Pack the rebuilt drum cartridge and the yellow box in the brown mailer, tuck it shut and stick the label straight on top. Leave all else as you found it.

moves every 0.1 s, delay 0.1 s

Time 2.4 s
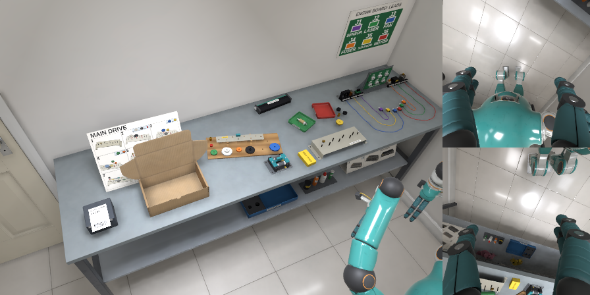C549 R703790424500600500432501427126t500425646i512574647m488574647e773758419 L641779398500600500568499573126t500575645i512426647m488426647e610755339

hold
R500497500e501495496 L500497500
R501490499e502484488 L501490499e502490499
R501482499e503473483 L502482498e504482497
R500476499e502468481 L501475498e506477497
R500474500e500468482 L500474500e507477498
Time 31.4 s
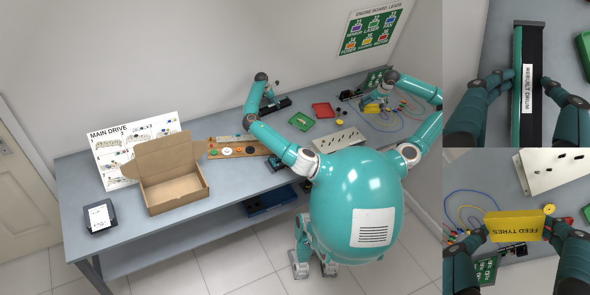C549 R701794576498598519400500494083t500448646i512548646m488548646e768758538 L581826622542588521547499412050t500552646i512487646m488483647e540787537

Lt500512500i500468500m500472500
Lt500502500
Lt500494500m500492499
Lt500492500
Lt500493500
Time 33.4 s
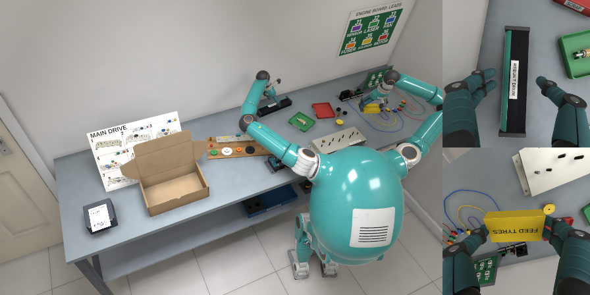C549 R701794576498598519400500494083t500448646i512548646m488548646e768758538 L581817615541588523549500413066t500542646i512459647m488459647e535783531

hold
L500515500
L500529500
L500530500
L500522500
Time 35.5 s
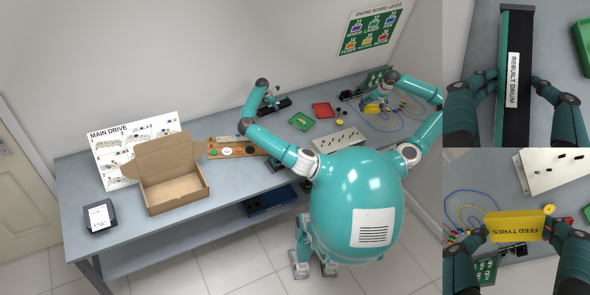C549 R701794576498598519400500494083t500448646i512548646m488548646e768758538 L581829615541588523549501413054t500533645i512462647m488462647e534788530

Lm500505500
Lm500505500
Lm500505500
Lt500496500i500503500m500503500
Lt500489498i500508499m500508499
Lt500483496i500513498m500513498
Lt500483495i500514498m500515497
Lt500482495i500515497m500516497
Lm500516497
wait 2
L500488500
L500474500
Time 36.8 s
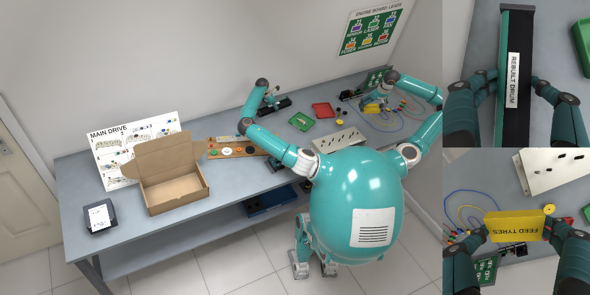C549 R701794576498598519400500494083t500448646i512548646m488548646e768758538 L581829615541588523549500413049t500531645i512464646m488465646e534788530

L501458501
L501451500
L504449497500501500500
L510453493500502500500e507480503
L523464485500505500500e505482501
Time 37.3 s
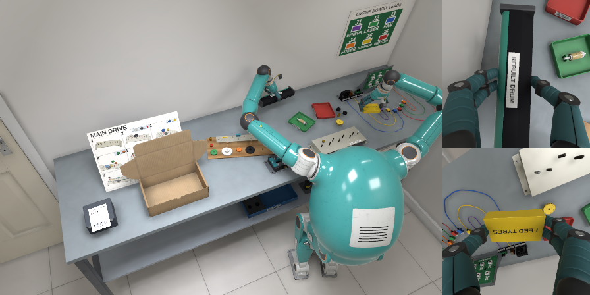C549 R701794576499598519400500494083t500448646i512548646m488548646e768758538 L582807614541588522548500412049t500531645i512464646m488465646e536781533

L534477476500508500500
L540487470500509500500
L542491469500509500500
L543493469500509500500
L544493470500510499500
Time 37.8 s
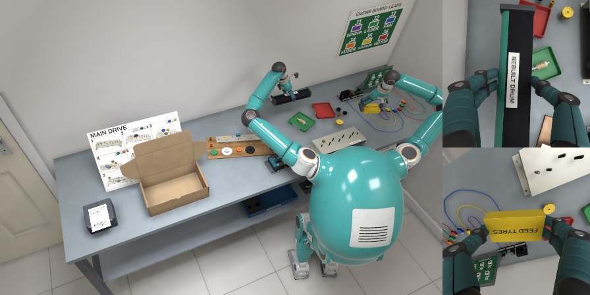C549 R701794576498598519400500494083t500448646i512548646m488548646e768758538 L604796599544588516533500406049t500531645i512464646m488465646e538775533

L543493470500510499500
L543494469499510500500
L543493469499510500500
L543493469500510500500e515493512
L543493469500509500500e517493513
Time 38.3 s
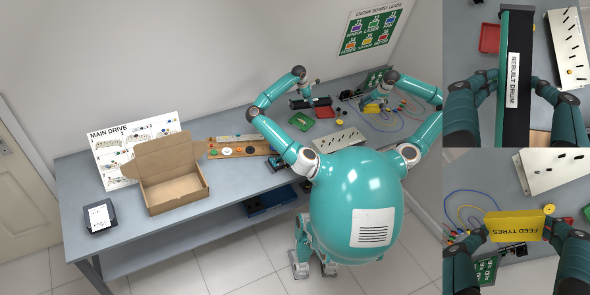C549 R701794576499598519400500494083t500448646i512548646m488548646e768758538 L626793584546588508517500401049t500531645i512464646m488465646e543774538

L540493472500508499500e519492513
L525496483500506499500
L508498494
hold
L499499500
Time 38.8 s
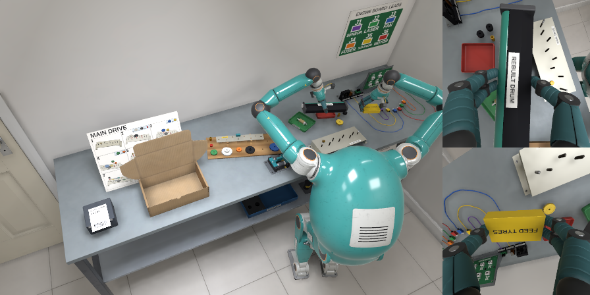C549 R701794576499598519400500494083t500448646i512548646m488548646e768758538 L639791574547588503507500400049t500531645i512464646m488465646e550771543

hold
B498503501
B493508504
B488513507
B483518509
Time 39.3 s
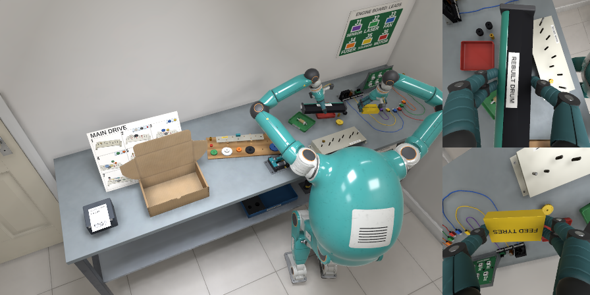C549 R699794574498598519400499493083t500448646i512548646m488548646e767758537 L637792572547588504508500400049t500531645i512464646m488465646e548771541

B478523511
B474527513
B472531514
B470533516
B467535517
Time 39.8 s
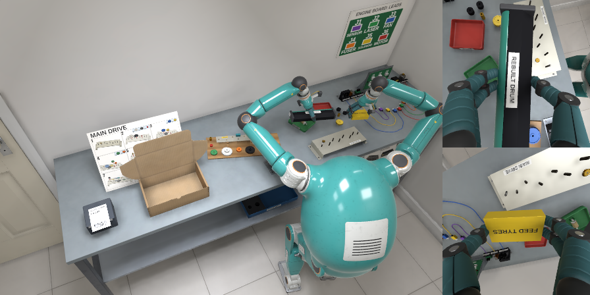C549 R680794562497598519401500488083t500448646i512548646m488548646e751758529 L618791557547588506512500401049t500531645i512464646m488465646e532771523

B466535517
B466536517
B467535517
B468534517
B471531516
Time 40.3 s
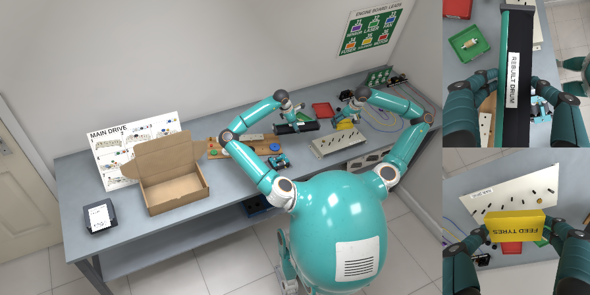C549 R655794543496598519402500482083t500448646i512548646m488548646e729758515 L594791534546588509519500402049t500531645i512464646m488465646e511771495

B474528514
B477525512
B481521510
B485516507
B490510505
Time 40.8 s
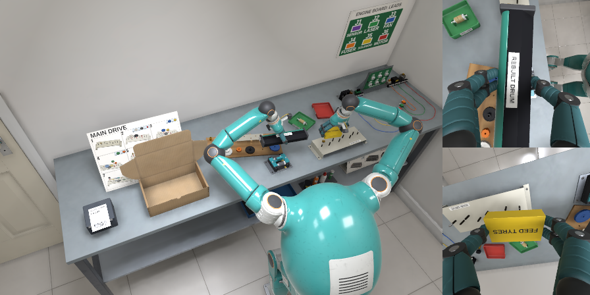C549 R637794528496598519403500477083t500448646i512548646m488548646e710758503 L577791516546588511523500403049t500531645i512464646m488465646e494771471

B495505502
hold
B500503500
B499506502
B498509502
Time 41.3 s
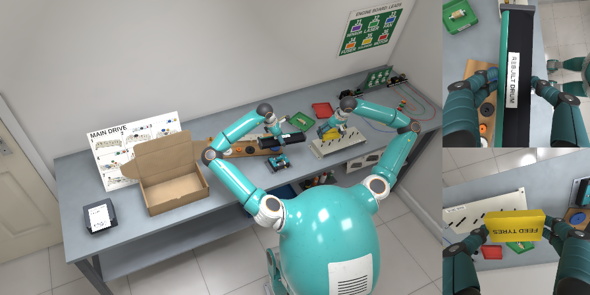C549 R636794527495598518403500477083t500448646i512548646m488548646e709758501 L575791515546588511524500403049t500531645i512464646m488465646e492771469

B497512502
B496514503
B495517503
B495519504
B495522504
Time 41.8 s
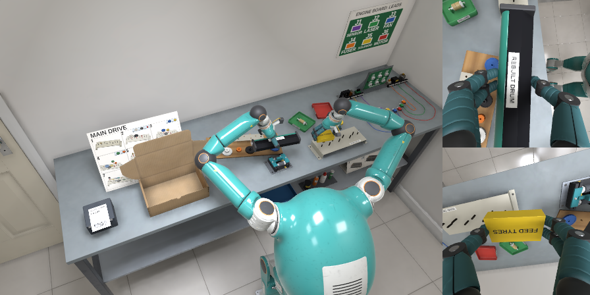C549 R628794524495598518403500476083t500448646i512548646m488548646e702758499 L567791511546588512525500403049t500531645i512464646m488465646e486771464

B494524505
B493526505
B493528505
B492530505
B492532506
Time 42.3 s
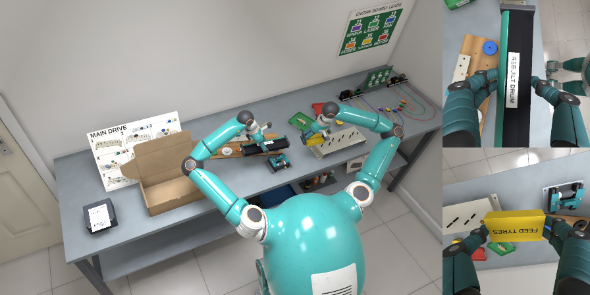C549 R613794517495598518403500474083t500448646i512548646m488548646e688758494 L553791503545588513527500404049t500531645i512464646m488465646e473771456

B491533507
B491535507
B491536507
B491537507
B490538507
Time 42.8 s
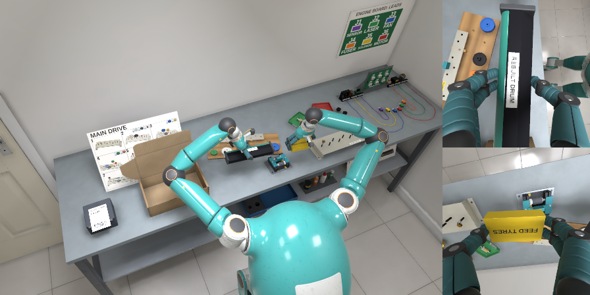C549 R591794507494598518404500471083t500448646i512548646m488548646e665758486 L531791491545588514529500404049t500531645i512464646m488465646e451771440

B490539507
B490540508
B490540508
B489540508
B489540507
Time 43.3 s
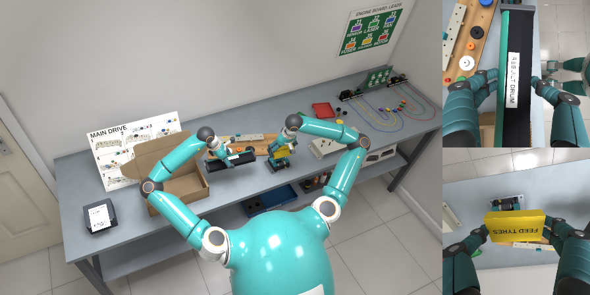C549 R570794497494598518405500469083t500448646i512548646m488548646e647758478 L511791480545588515532500405049t500531645i512464646m488465646e434771428

B490540507
B490539508
B490538508
B490538507
B491537507
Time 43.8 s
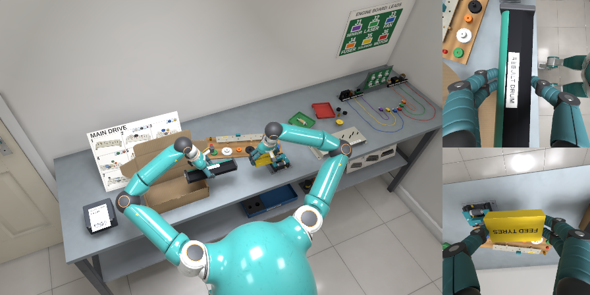C549 R549794485493598518406500466083t500448646i512548646m488548646e626758469 L490791466544588516535500406049t500531645i512464646m488465646e414771413

B491536507
B491534507
B491533506
B492531506
B493530505
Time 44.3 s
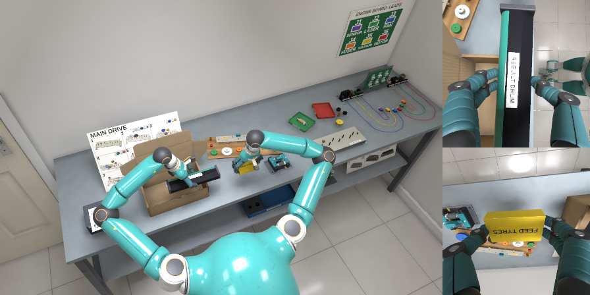C549 R528794473493598518407500463083t500448646i512548646m488548646e603758458 L470791453544588518537500407049t500531645i512464646m488465646e394771396

B493528505
B493525505
B494523505
B495521504
B496518503
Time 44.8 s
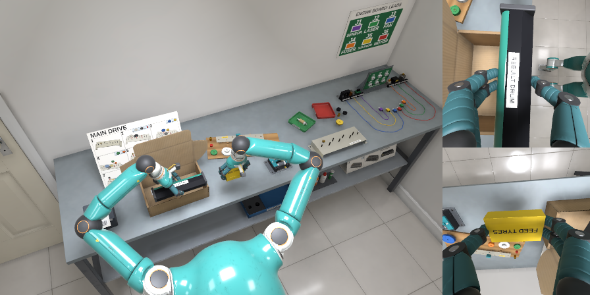C549 R515794466492598518408500462083t500448646i512548646m488548646e592758452 L457791444543588518539500408049t500531645i512464646m488465646e384771387

B496516503
B496513503
B497510502
B498508501
B499505501
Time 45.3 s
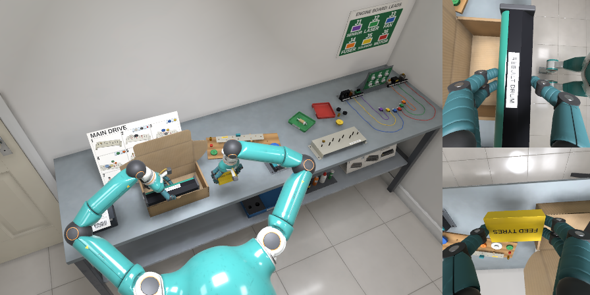C549 R508794461492598518408500461083t500448646i512548646m488548646e585758448 L450791439543588519539500408049t500531645i512464646m488465646e376771380

hold
hold
hold
hold
hold
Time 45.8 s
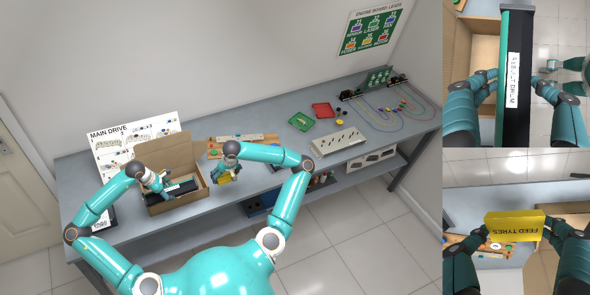C549 R507794461492598518408500461083t500448646i512548646m488548646e583758448 L450791439543588519540500408049t500531645i512464646m488465646e375771380

L499504519
L499509539
L498513547
L498514544
L498521534
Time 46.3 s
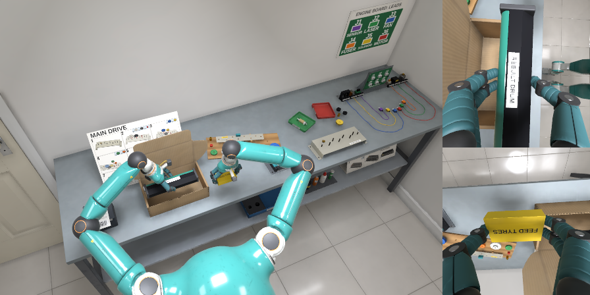C549 R507794461492598518408500461083t500448646i512548646m488548646e583758448 L449796454543588518539500408049t500531645i512464646m488465646e380774387

L499529524
L500533513e500514503
L500534504e496514499
L500534500e493516495
L499535499
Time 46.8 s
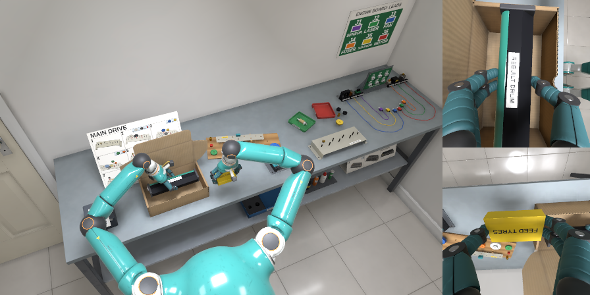C549 R507794461492598518408500461083t500448646i512548646m488548646e583758448 L449812463543588518540500408049t500531645i512464646m488465646e383781392

L500532499
L500529499
L500521500
L500515500
L500507499
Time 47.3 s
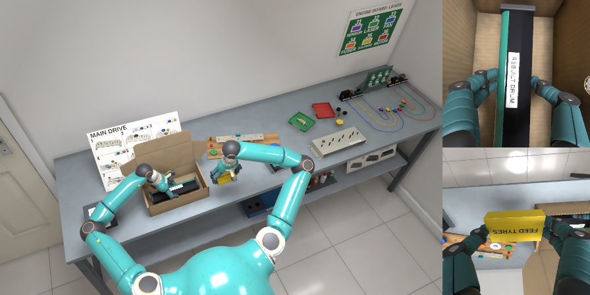C549 R507794461492598518408500461083t500448646i512548646m488548646e583758448 L448828463543588519540500408049t500531645i512464646m488465646e381790391

L500502499t500487496i500511498m500512498
Lt500495499i500504500m500504500
Lt500501500i500499500m500499500
Lt500502500i500498500m500498500
Lt500503500i500496500m500496500
Lt500504500i500496500m500495500
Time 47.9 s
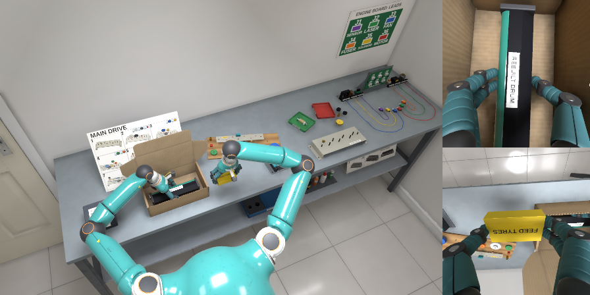C549 R507794461492598518408500461083t500448646i512548646m488548646e583758448 L448828463543588519540501408053t500533645i512462646m488464646e381790391

Lt500510500i500493500m500491500
Li500496500m500490500
Lt500506500i500499500m500490500
L500501501m500492501
Lm500494501
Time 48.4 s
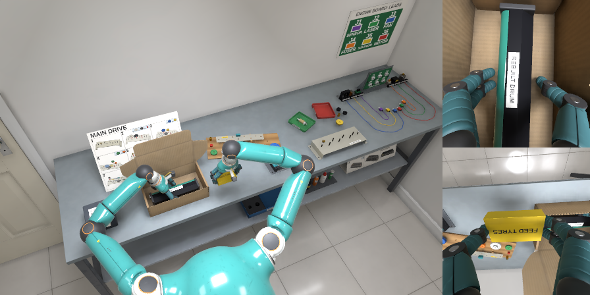C549 R507794461492598518408500461083t500448646i512548646m488548646e583758448 L448829463543588519540501408069t500543645i512457646m488456646e381790391

Lm500495501
hold
Lm500497500
hold
L500500501m500498500
L500488501m500499500
L500474500
L500460500501499501500m500504500
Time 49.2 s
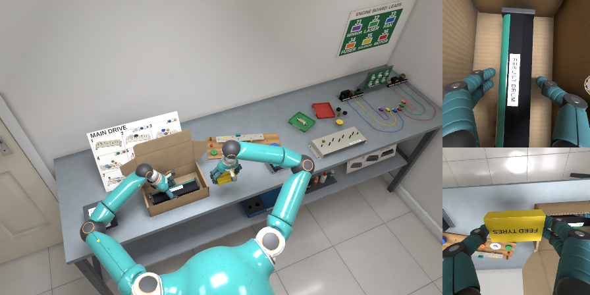C549 R507794461492598518408500461083t500448646i512548646m488548646e583758448 L448825463543588519540500408070t500543645i512458647m488453647e381789391

L499453500t500496500i500504500
L495450498502498502500t500488500i500512500m500512500
R497500501 L488452496503498503500t500488500i500512500m500512500e500472494
R481501508 L476459492504498504500t500488500i500512500m500512500e492475485
R463502515 L466467488504498504500t500495500i500505500m500512500
